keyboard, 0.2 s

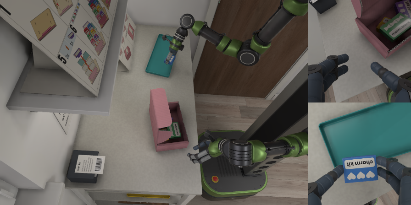R 153 933 933, -14 98 11, 45 -3 89, 56, tips 0 -36 145, 12 37 147, -12 37 147. L 233 908 354, -64 77 7, 47 32 82, 41, tips 0 29 146, 12 -28 147, -12 -29 147. Base. Camera 1823, 6 83 55, 100 -7 0

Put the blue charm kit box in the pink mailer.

R> d14 r11 s42 i1 e4 x15 L> x1
